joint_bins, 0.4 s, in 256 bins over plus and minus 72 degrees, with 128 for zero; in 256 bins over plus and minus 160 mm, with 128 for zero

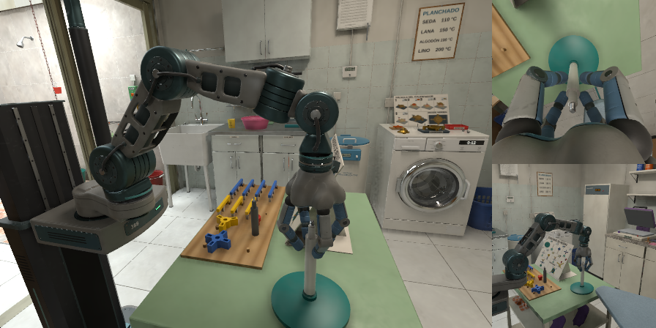R joints 18 -15 34 78 0 67 66, 673 -75 162, 0 0 -100, 36 -93 0, 37, tips 0 -28 157, 27 0 157, 0 28 157, -28 0 157. Torso joints 593. Base. Camera 676 -520 471, -28 91 -30, 96 27 -5

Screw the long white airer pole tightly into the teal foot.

137 116 130 125 130 129 44 59 128 128 128 128 128 128 128 128 128 128 128 128 128 128 128 128
